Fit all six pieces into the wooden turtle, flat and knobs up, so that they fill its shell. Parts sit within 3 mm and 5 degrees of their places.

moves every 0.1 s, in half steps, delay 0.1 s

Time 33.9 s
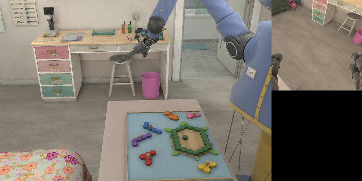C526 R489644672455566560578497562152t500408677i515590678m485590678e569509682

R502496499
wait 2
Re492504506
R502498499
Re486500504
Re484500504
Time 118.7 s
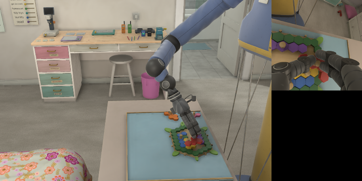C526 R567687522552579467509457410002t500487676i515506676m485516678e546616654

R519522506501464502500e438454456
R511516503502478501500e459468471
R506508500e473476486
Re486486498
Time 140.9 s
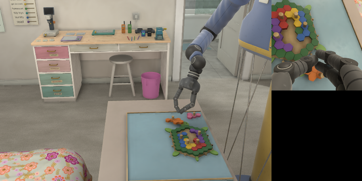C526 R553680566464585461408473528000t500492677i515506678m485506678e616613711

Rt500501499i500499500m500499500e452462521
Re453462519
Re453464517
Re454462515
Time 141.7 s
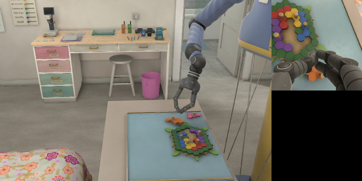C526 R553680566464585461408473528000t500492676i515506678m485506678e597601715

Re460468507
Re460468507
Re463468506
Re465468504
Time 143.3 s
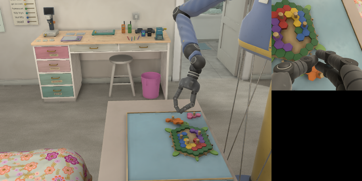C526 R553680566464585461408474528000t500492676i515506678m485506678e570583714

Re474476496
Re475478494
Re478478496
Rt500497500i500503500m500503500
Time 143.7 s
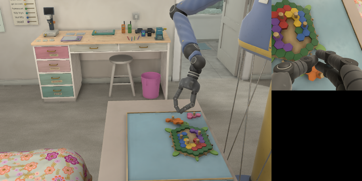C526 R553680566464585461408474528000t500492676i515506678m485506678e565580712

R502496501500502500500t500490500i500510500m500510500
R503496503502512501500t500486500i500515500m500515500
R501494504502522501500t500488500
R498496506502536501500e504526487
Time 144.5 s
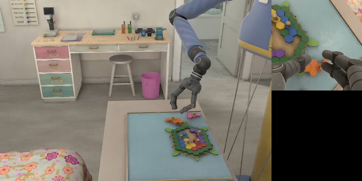C526 R551679570452586482429474566022t500477676i515521678m485521678e564590705

R492498512504562499500e490550451
R490498512504562499500e492550452
R488498511502562499500
R492506512502562499500
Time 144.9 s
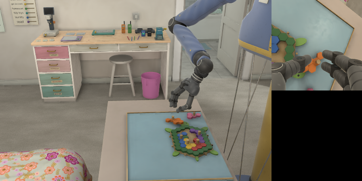C526 R549680573451587504463475589022t500477676i515521678m485521678e564602695

R490512514502560499500
R488520511502558501500
R490530512502556499500
R491534508502546501500
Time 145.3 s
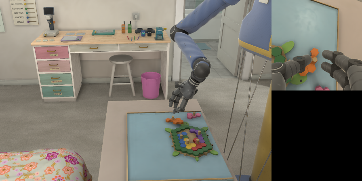C526 R546684576458588524502475597022t500477676i515521678m485521678e566612686

R496532507502532501500
R499520504502516501500
R502510501
R502502499500502500500
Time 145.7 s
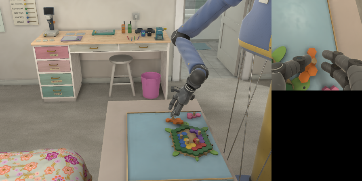C526 R546689578463588530516474595022t500477676i515521678m485521678e568616683

hold
R501498498
hold
hold
hold
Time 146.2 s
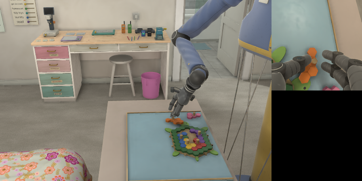C526 R545690578463588531517474595022t500477676i515521678m485521678e568616683

hold
R504498501
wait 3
R501504498
R500512500
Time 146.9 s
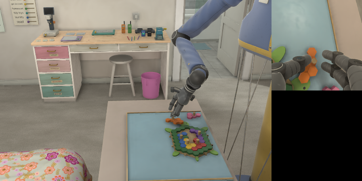C526 R545690578463588531517474595022t500477676i515521678m485521678e568616683

R500520500
R500524500t500503500i500496500m500496500
R500520500t500504500i500495500m500495500
R502514501t500504500m500495500
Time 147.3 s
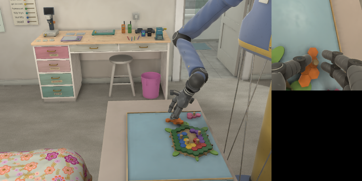C526 R545695578463588531517474595016t500480676i515518678m485518678e570618683

R502508499t500504500i500495500m500495500
R504506499t500504500i500495500m500495500
Rt500504500i500495500m500495500
R502500499t500499500i500495500m500499500
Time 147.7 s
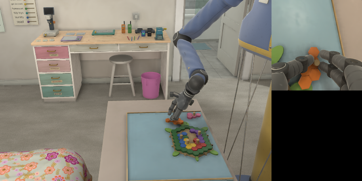C526 R545697578463588531517474595008t500483676i515513678m485514679e570618683

Ri500495500
R502498499i500495500
Rt500503499i500499499m500497499
Rt500506498i500499498m500495498
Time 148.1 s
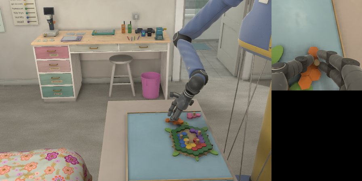C526 R545697578463588531517474595006t500483676i515508678m485513678e570618682

Rt500507498i500499498m500494498
hold
R502494499t500504499
R502482499t500503499m500494498
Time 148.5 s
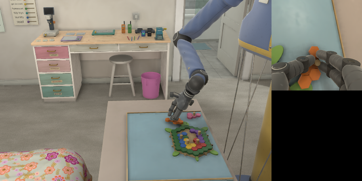C526 R545697578463588531517474595003t500485676i515507676m485513678e570618682

R503466497500496500500
R507446490500488500500e481478509
R512438481500478500500e475474507
R517450465500464500500e479478506
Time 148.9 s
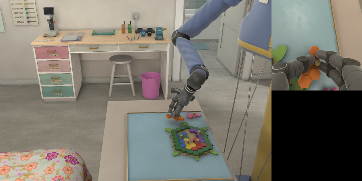C526 R546687576460588527509474596003t500485676i515507676m485513678e566614684

R521472456500452500500e489486507
R526486449500446500500
R526494447500444500500
R527498445498440499500
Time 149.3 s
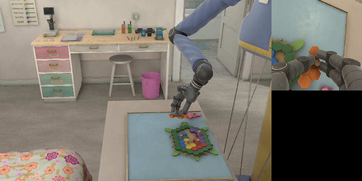C526 R550683564452587509469473591003t500485676i515507676m485513678e562611684

R526500447499440498500
R528498448499440498500
R528498450498444499500
R520498462498458499500
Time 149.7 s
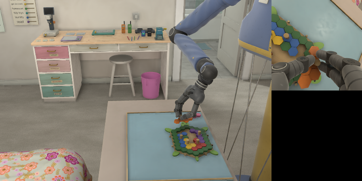C526 R555683553453588490435474571003t500485676i515507676m485513678e565612686

R513500477498474499500e553524520
R513500485498484499500e549522517
R506498485499486502500
R508500486500486500500
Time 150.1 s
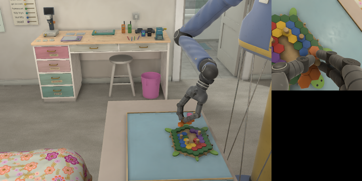C526 R556684550455588484427474563003t500485676i515507676m485513678e574617688

R508500486499486502500
R513500485498486501500
R503494484499486502500
R513500485500484500500
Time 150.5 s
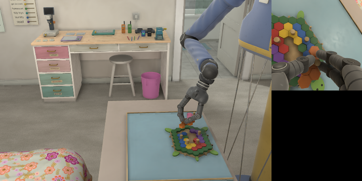C526 R557684547458588480421475555003t500485676i515507676m485513678e591625689

R510496486499484502500
R507498483499484502500e655554486
R506500485500486500500e659554472
R506498485499486502500e641544463
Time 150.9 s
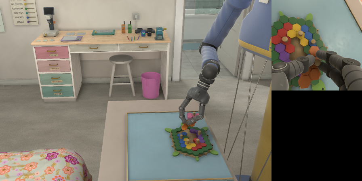C526 R559684544461588474414475545003t500485676i515507676m485513678e622638684

R504496487499486502500e622538455
R508500486500486500500e619536444
R504498487499484502500e610534431
R508502481499482502500e626536406
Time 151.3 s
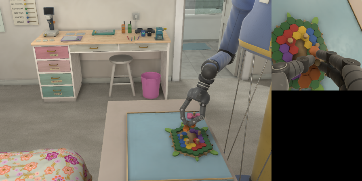C526 R560684541463588470410475536003t500485676i515507676m485513678e647646671

R508502479501480502500e611534393
R510502480500480500500e590532387
R510502482500480500500e562528391
R510506480502478501500e539524399
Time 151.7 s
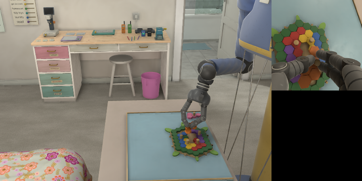C526 R561684537467588465406474523003t500485676i515507676m485513678e664652651

R512516474502474501500e498518429
R513524470501472498500e473516457
R511528478501478498500e478508483
R508528488
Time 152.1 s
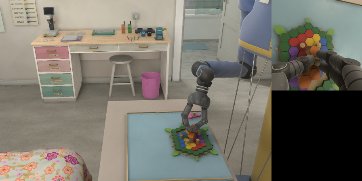C526 R563689532475588460403474505003t500485676i515507676m485513678e662655642

R505518497
R504508499500498500500
hold
hold
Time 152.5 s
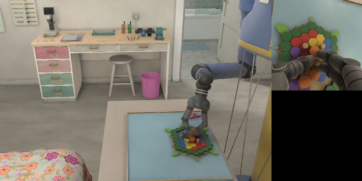C526 R563691532475588460403474504003t500485676i515507676m485513678e662654644

hold
R502500499499500504500
R504502499496498505500
R504504501496498507500
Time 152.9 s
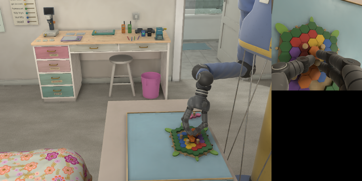C526 R563692532474587459404473503003t500485676i515507676m485513678e663653648

R504506499496498507500
R504508501
R502506501
R502506501
